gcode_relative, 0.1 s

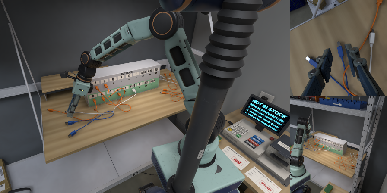R 400 474 83, 0 47 -88, 100 -1 -1, 30. Camera -280 349 583, 78 -29 -56, -33 -94 4

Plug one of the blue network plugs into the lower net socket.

G4 P0
